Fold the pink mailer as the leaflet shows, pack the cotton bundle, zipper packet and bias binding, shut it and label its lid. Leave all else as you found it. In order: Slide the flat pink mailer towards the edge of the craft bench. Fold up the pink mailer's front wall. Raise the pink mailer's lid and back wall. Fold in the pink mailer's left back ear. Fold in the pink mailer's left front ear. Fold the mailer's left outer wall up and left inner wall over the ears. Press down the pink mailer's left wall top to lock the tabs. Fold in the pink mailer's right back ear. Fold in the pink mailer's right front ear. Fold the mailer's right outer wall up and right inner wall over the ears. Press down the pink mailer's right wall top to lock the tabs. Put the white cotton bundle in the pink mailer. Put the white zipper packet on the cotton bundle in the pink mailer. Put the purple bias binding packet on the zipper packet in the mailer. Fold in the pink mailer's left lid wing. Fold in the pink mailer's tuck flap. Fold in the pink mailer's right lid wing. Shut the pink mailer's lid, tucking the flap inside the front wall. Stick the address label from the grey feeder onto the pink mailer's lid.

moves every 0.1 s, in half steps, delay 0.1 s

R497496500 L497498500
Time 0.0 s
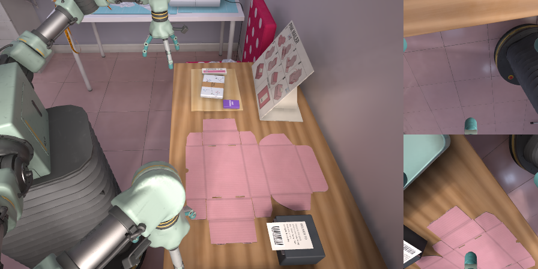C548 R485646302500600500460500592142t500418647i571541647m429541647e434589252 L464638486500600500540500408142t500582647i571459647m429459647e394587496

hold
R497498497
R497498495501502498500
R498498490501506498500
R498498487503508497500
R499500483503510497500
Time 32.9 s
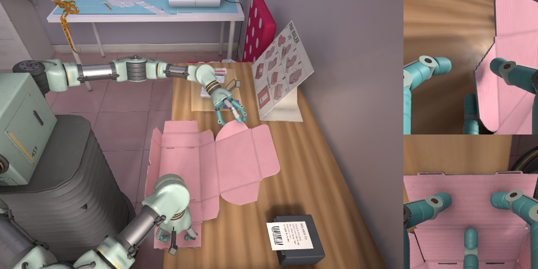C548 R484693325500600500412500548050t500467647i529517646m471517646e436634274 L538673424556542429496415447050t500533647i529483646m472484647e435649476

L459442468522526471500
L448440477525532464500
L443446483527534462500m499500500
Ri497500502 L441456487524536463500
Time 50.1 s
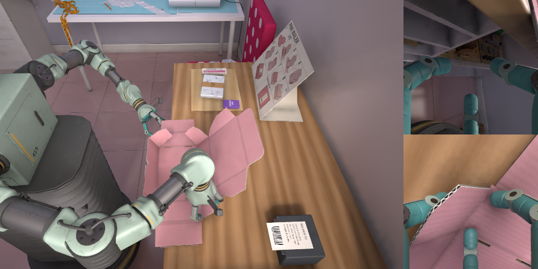C548 R504693346508600500401508492050t500467646i530515646m472516646e448631297 L457715450566541437529409471050t500533647i529484646m471483646e367657522

hold
R496526499t500501500i496504502m498503502
Rm498503503
Rm497504503
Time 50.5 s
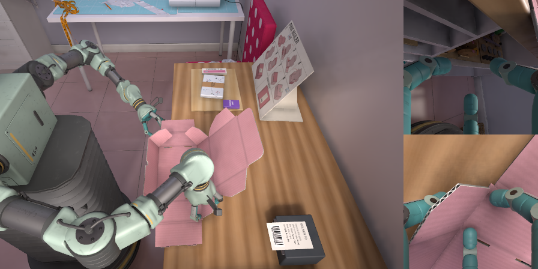C548 R504693346508600500401508492050t500466646i531514645m473514645e448632298 L457715450566541436529409471050t500533647i529484646m471483646e368657522

Ri495505502
Ri494506502m496504503
Rm496505503
Ri494506503 L498498499
Ri493507502m496505503
Ri493507502m495505503
Ri493507502
Ri493508502m495506503
hold
R492528501502500491500t500499501m495506503
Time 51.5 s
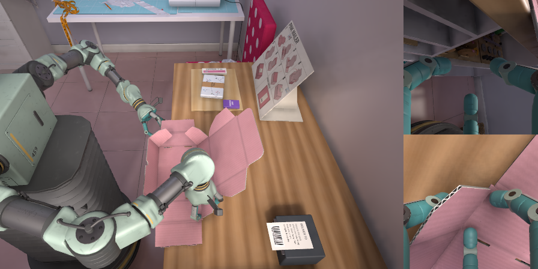C548 R504693346507600500401507492049t500468646i530515647m472516646e448631298 L457715450566541436529409471050t500533647i529484646m471483646e368657522

R487526500504500474500 L500500497499500502500
R483524499505500457500i493508501m495506503e472542431 L500494497
R480522499507500448500i493509501e464548422 L501480496
R482522500507500454500m495507503e469546440 L501464496
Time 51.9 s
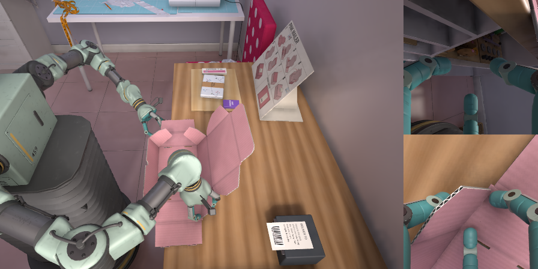C548 R503692346525597501404525492049t500467647i529515647m472515647e446633292 L457714449565541436529409472050t500533647i529484646m471483646e368657522

R489524501505498473500 L503452497
R493526502t500499499 L501446498500502500500
Ri494511500 L502440501500506500500
Ri495511500m495509502 L503438500500510500500
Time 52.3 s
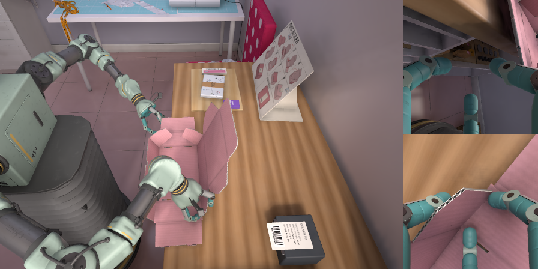C548 R502691346541591504409541492048t500467647i528514647m472515647e442637284 L457706449565541436529409472050t500533647i529484646m471483646e369651523

Ri495512500 L505444497502514501500t500501500
L506454492503518503500e520458501
Rm494510502 L506458492505522504500
Ri496513501 L506456490505526504500
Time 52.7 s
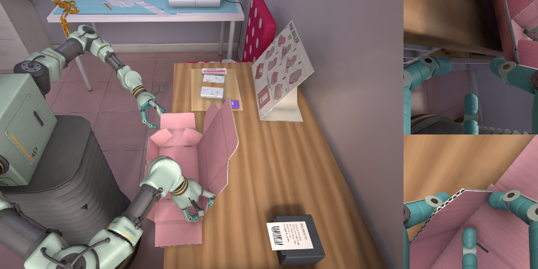C548 R502691346541591504409541492048t500467647i528515646m472515646e442637283 L458696448558542430527409468050t500532647i529484646m471483646e371641525

Rm494511502 L510444485506534505500
Rt500498500 L512436479509540505500t500502500
Ri497514502 L517434470513544506500
Rm495512503 L521438463516544506500
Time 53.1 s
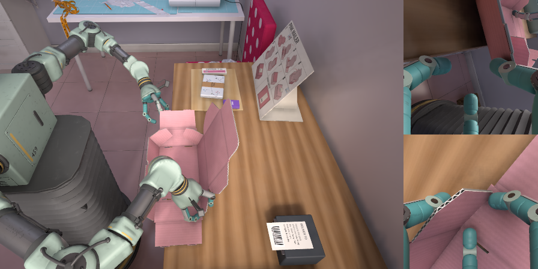C548 R502691346541591504409541492048t500467647i527515646m471515646e442637283 L459688446544546423523411460050t500532646i529484646m471483646e376636524

L525442455519542506500
Ri498514502 L526446451520540507500
Ri498515502 L528450445523536507500
Rm495513503 L531458442525528505500e591442448
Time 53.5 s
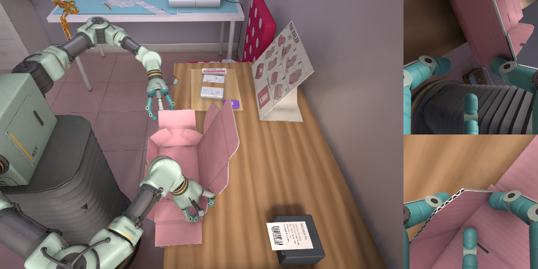C548 R502691346541591504409541492048t500467647i527515646m471515646e442637283 L463677438517557420512418444050t500533646i529484646m471483646e391629519

L530466439527518505500
Ri499515502 L530472436529512503500t500502501
Ri499516502 L530472434529510503500
Rm495513503 L527478444524508502500
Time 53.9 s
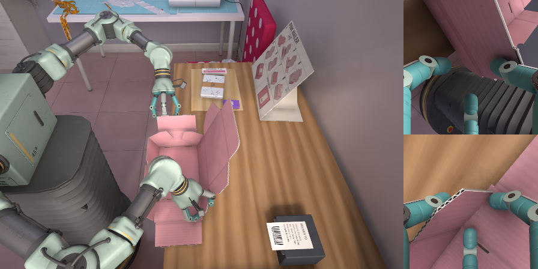C548 R502691346541591504409541493049t500467647i527515646m471516646e442637283 L468671427506571430506429429050t500533646i529484646m471483646e406618509

Ri500516502 L516486466
Rt500498500
Rm495513503
Rm495514503
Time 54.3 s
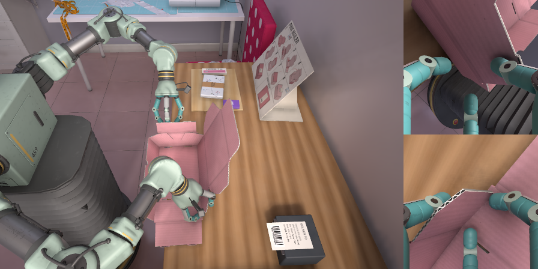C548 R502691346541591504409541493049t500467647i527516646m471516646e442637283 L471669421503577436505436424051t500533647i529484646m471483646e414611502

Ri501516503
hold
R492524501499500492500i501517503 L491504498499494502500t500510500i507496500m493496500
R486524501502500473500i502517503 L479514498494482508500t500521499i514492500m486492500
R482522500503500463500i502517502 L470518495491474511500t500523499
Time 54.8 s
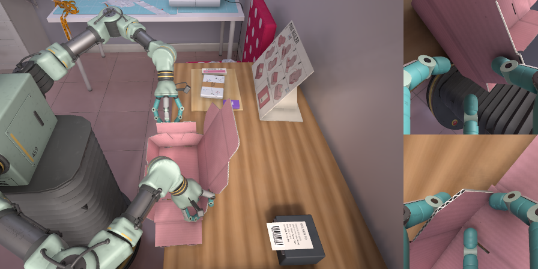C548 R502691345544590505411544493049t500467647i527516646m471516647e441637283 L470670421505576435507435424057t500537647i532482646m469482646e414612502

R483522501502498467500i503517502 L474514496491478511500t500519498
R486522501501498477500 L481508497494486508500t500511499
R489522501500500484500e492518491 L488506498496490505500
R489522501499500486500i503517502e497502495 L488506498496490505500t500502500
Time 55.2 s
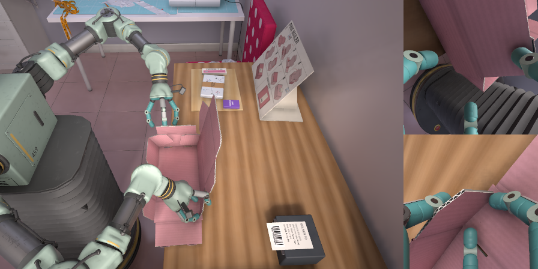C548 R501690345561579507421561494049t500467647i527516647m472516647e438641277 L466672421509573432521432430088t500558645i542476646m458476646e410614506

R489522507499500486500t500498500i504517502e505480504 L488506498497490503500t500499501
R488520514499498483500m494514502e516436519 L487506500497490503500t500496501
R489520507499498486500m494515502e520392532 L488506498497490503500t500495501
R491522495496500492500i504518501m493515502e514402530 L483512499495484509500t500494501e491502508
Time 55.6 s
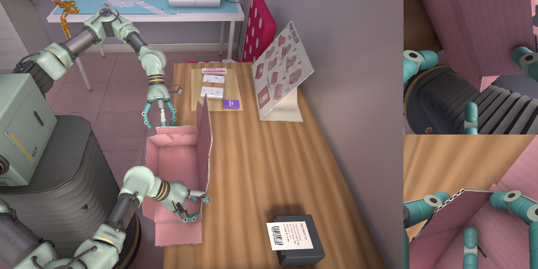C548 R500690347569572508428569495050t500466647i528516647m472516647e438635277 L464673421512572431527431433087t500557646i543476646m458476646e408614508

Rt500500499e509448521 L474518496491472514500t500494501e481498513
Rm493515502 L471520494487462518500t500494500e477494515
Rt500502499 L472522492486456520500e478498513
Rt500502500m493515502 L477522491488454521500t500497500e484500510
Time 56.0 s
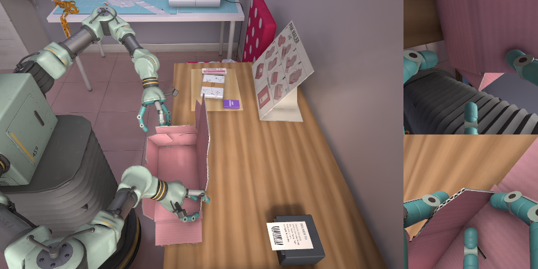C548 R500690347571570508430572494051t500465646i528517647m472516646e439621280 L460676421519568429545430444083t500550647i543476646m458476646e404614510

Rt500503500i505516501 L479520490488454521500e488502508
Rm493515502 L483518489490458515500e496502502
Rt500503500 L489512488489468507500e497506503
Rt500503500 L493508486492474501500e499520504
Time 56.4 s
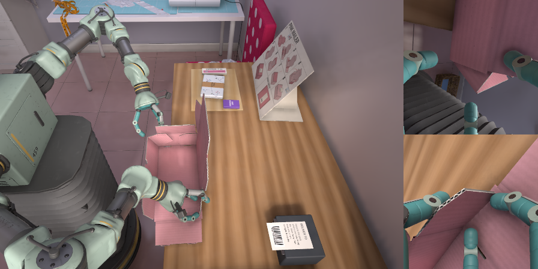C548 R500690347571570508430572494051t500465647i528517647m472517646e439621280 L457680419531565431565432465082t500549647i543476646m458476646e401614512

Ri506515501 L493506486491478498500
Rt500504499 L494508485493474496500
Rm492515502 L499508483492470494500e493592515
Ri507514501e505512504 L510506485496466492500e502594504
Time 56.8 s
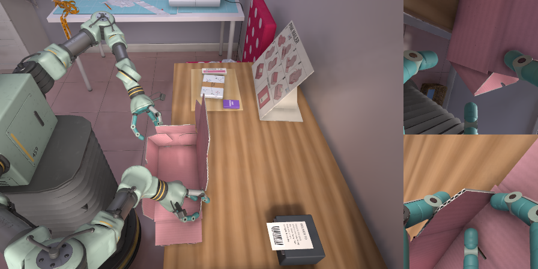C548 R500690347571570508430572494050t500466647i528518647m472517646e439621280 L456681418543560433568429480083t500550647i543476646m458476646e399621515

L527500489503472490500
Rm492514503 L542496494513478490500
Ri507513501 L549494494519484490500
L546494495521488491500t500501500
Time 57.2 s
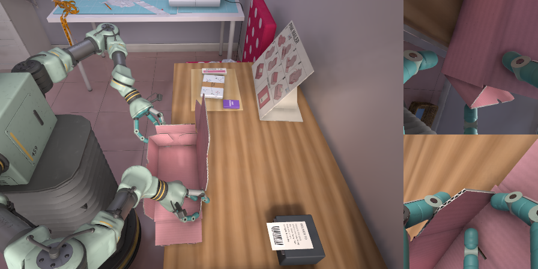C548 R500690347571570508430572494050t500467647i528518647m472517646e439621280 L461681417557559443566425490082t500547647i543476646m457475646e400634514

L532494496515492494500t500502500
Rt500504500 Lt500503501
Ri508512502m491514503 Lm501501501
L505500497t500503501
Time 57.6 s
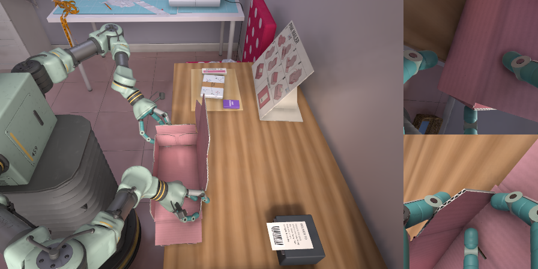C548 R500690347571570508430572494050t500467647i528518647m472517646e439621280 L466680417562561450564424487083t500549647i543476646m456474646e406632511

Rt500504499 Lt500503500
Ri508511501 L505498494507502498500m502502501
L506494490523510498500t500503500e529462478
L509488484539518497500
Rm490514503 L510484482549522497500t500502500m503502500
Ri508510502 L511486481551522501500
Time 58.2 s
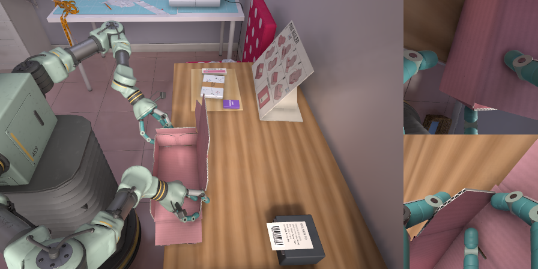C548 R500690347571570508430572494050t500467647i528518646m472517646e439621280 L466680416560565453562426476085t500550647i543476646m455474647e409627508

L513492482548520512500m501501500
L514496483545520525500t500496500i494503500m506503500
L516500484541518532500t500493499i492505499m508505499
Rm489514503 L516502484539514538500
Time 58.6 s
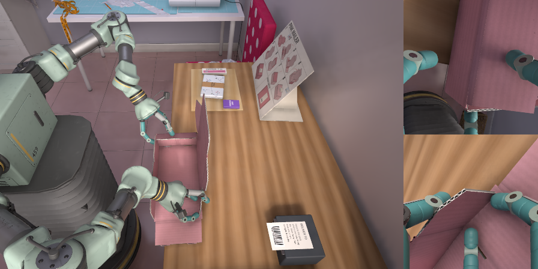C548 R500690347571570508430572495050t500467647i528518646m472517646e439621280 L467679414550580467561440448084t500551647i542476646m455475647e419613498

Rt500505499i509509502 L515506489536504541500t500494500i493504500m509505499
L512506492535494542500t500494500i494503500m509505499
Rm489514503 L510508495534488544500i496502500m507504499
L507508495529488540500i499500500
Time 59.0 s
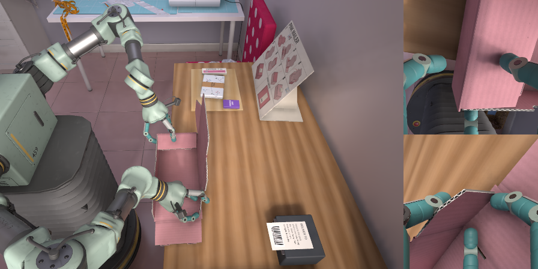C548 R500690347571570508430572495049t500467647i528517646m472516646e439621280 L469680412527595484570470435069t500544646i533481646m461477646e427602483

Ri510509502 L504506498519492527500t500499500i501499500m504502500e526488441
Rt500504498 Li502499500m503502500
R492522494i510508502 Lt500501501i502499501m502502500
Ri511508502 Li502499501
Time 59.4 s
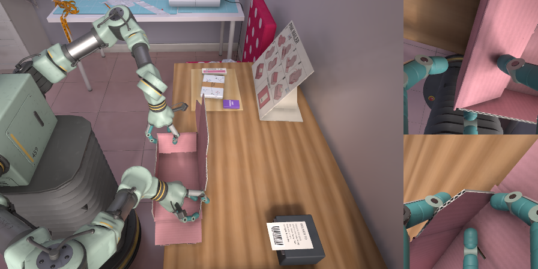C548 R500690346571570508430572495049t500467647i528517646m472516646e439621280 L469681412510599498577491437066t500541646i532481646m461477646e432599472

Lt500501501
Rt500504500 Li501499500m502501500
Rm488515503 L500500500502506504500t500496499i495503499m508505499
Ri511508502 L498500506504524508500t500488497i484509495m518511496
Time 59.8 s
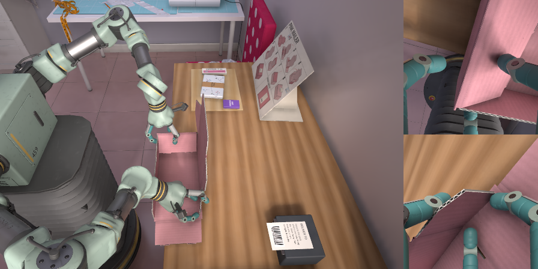C548 R500690347571570508430571495049t500467646i528517646m472516646e439621280 L469681412510599498577491436068t500542647i534480646m461477646e432599472

Rt500504500 L497502510504540514500t500487497i484510495m519511495
L497504513506552515500t500484497i484509495m522512494
Ri512507503m489516503 L500504513507556514500t500484497i488507496m520510494
Rt500504499i513507503 L504506511505558510500t500485497i490505497m518509494
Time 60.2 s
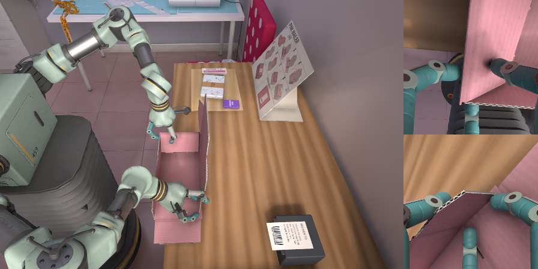C548 R500690346571570508430571495049t500467647i527518646m471515647e439621280 L469681413503600499559497419038t500531644i517490642m474487644e433599471

L508508509503556505500t500488497i492504498m515506495
Ri514507503m489517502 L512510508500556503500t500490498i492505498m516503496
Ri514506503m490518502 L516512506502552501500t500496500i497504500m513497498
Ri515506503 L519516503500546500500t500501501i502503501m510492500
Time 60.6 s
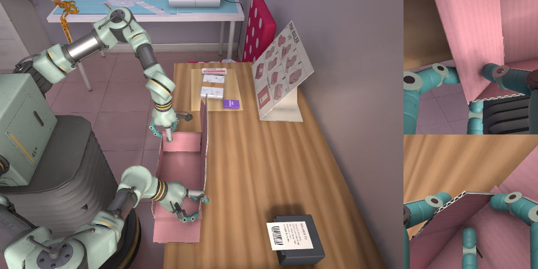C548 R500690346571570508430572495049t500467647i527518646m471515647e439621280 L470682415500600500527500404027t500522643i514489642m475494643e433600470

Rm490518501 L520520501502536501500t500505502i505503502m508490501
Rt500503499 L516518500500524500500t500507502i508503502m505491501
Ri515506503m491519501 Lt500506502i507503502m503493500
L506508500500504500500i507502502m502497500
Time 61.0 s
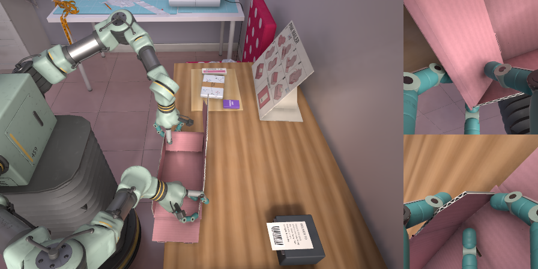C548 R500690346571570508430571496050t500467646i527517646m470515647e439621280 L472684415499600500508500400036t500527645i517486644m474487646e434601469

Lt500502501m502498500
Ri516505503 Lt500502501i504501501
Rm492519501 Li503500501m501500500
Rm492520501 Lt500498500i496505498m506504498
L501506498t500489497i484512492m516511493
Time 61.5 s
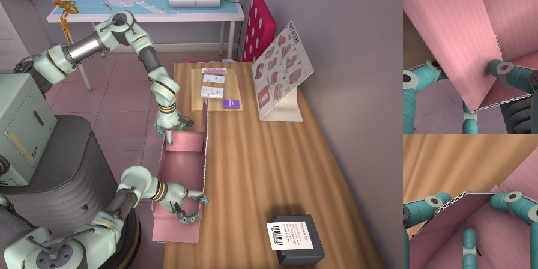C548 R500690346571570507430571496050t500467646i528517646m470515647e439621280 L473685415499600500507500400042t500530646i522486645m474483646e435602469

Rm493520501 L500510497t500480492i474517483m527517485
Rt500502500i517505503 L501512496t500477490i471518480m532519482
L501510493t500479490i475517482m531519482
Rm493520502 L502510491t500481491i482517486m515515491
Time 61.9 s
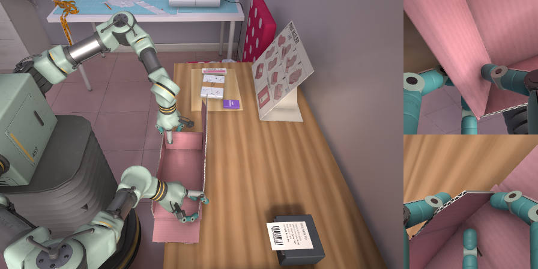C548 R500690346571570508430571496050t500467646i528517647m470516646e439621280 L473686415499600500507500400017t500521643i509491640m489489640e435603469

L501512493t500481492i484519487m508515494
R497522495496498502500m494520502 L501516493
L501520493t500481491i485515488m514515489
L501524493
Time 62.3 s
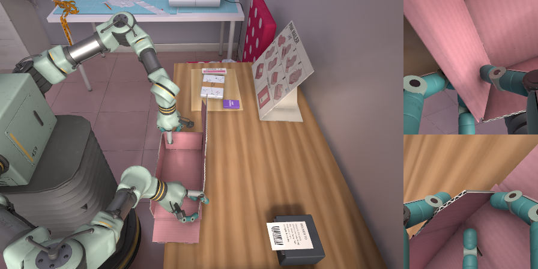C548 R500690346571570508430571496050t500467647i528517647m471516646e439621280 L473687415500600500507500400014t500519643i506490640m493488640e435603469

L501526493
L500530494
Rm494521501 L500530494
hold
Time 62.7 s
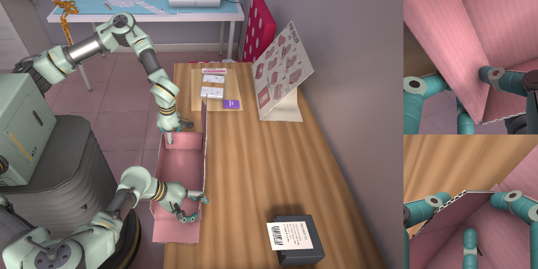C548 R500690346571570508430571496050t500467647i529517647m471516647e439622280 L473687415501600499507499400014t500517642i505488640m494487640e435603469

R497522495 L501530496
hold
Rt500503499
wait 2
L501500498500500500500
hold
Rm495522502
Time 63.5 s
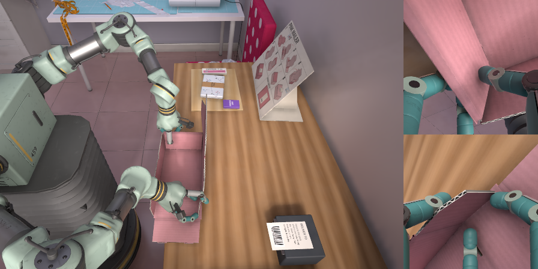C548 R500690346571570508430571497050t500467646i529517647m471516646e439622280 L473687415501600499507499400014t500518642i506488640m494487640e435604469

hold
L498498499
Rt500502500i516505502
hold
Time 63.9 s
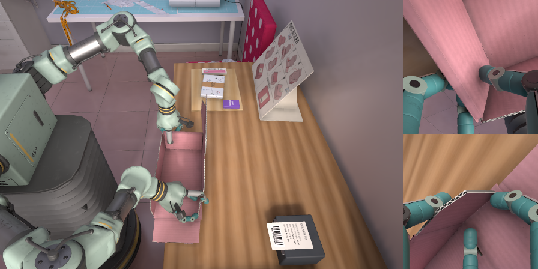C548 R500690346571570508430571497050t500467646i529517647m471516647e439621280 L473687415501600499507499400014t500518643i506489640m495488640e435603469

Rm495522501 Li486516487m512516489
L498498499500500500500i487516487m511516489
Li486516488
Ri516504502
Lt500481490m511515489
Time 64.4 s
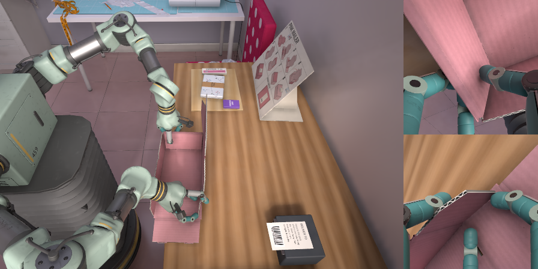C548 R500690346571570509430571497050t500467647i529517646m471516647e439621279 L473687415501600499507498400013t500519643i506489640m494488640e435603470

Lt500482491i487513488m511513489
Lt500491496i495507495m504507496
Lt500501500i503500500m497500500
Lt500502500i504499500m496499500
Ri515504502
Ri515504503
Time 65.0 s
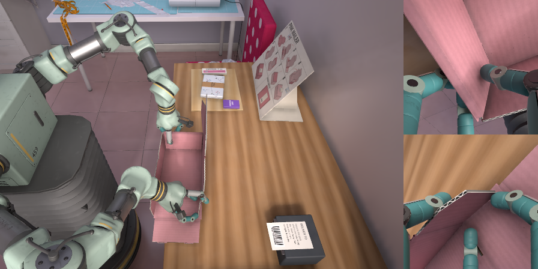C548 R500690346571570509430571497050t500467647i529517646m472516647e439621279 L473686415501600499507498400017t500520643i508488641m493487640e435603470

L500500500i501501500
Rt500502499 L501498498502500501500i500502500m500502500
Rm494522501 L504494495503500503500t500505503i512501506m487502506
Ri515503503 L505476494t500502502i508503504m491505504
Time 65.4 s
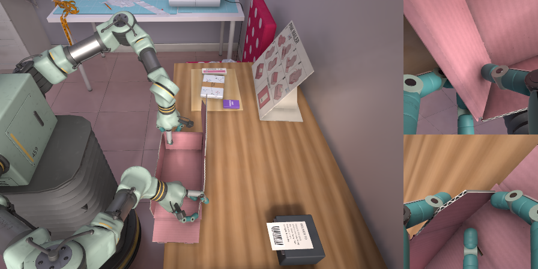C548 R500690346571570509430571497050t500467647i529517647m471516647e439621280 L473686415500600499507499400020t500522643i510487641m491486640e435603470

L507452495t500497500i502506501m497507501
Rt500501500 L507436495t500495499i494505497m503507498
Ri514504503 L508430491t500497499i495502498m504505498
L509446484t500501500i497500499m503503499
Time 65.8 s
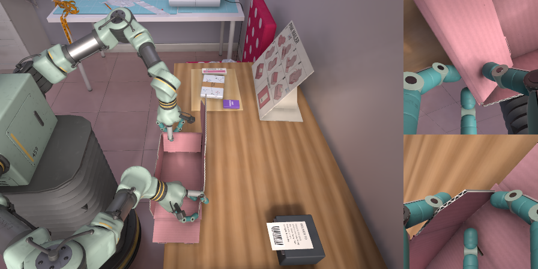C548 R500690346571570509430571497050t500467646i529516647m472516646e439621279 L474678415500600500507500400024t500522645i514489644m484487645e434599468

L510470472t500500501i503501502m499503501
L508498475t500504502i510497503m491497503
L506516484t500504502m491497503
L502524494t500506502
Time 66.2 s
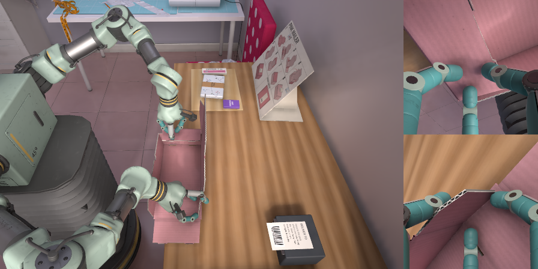C548 R500690346571570509430571496050t500467647i529516647m472517646e439621280 L475674410500600500507500400027t500523646i517489645m482489645e434596464

L500530500
Ri513504502 L500528503
Lt500499500i503499502
Lm497499502
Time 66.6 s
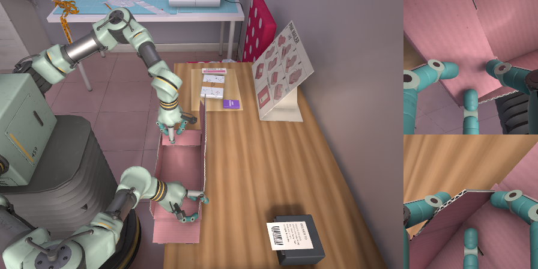C548 R500690346571570509430571496050t500467647i529516647m472517646e439621280 L476676410500600500507500400035t500528647i520488645m479488645e435598464

Li504498502m497498502
Rt500502499 Li504498503
Rm493522502 Lt500501499i506497503m496497502
L502516504504502501500t500509499i515493503m487493502
L502510507514506502500t500517500i525487502m477487502
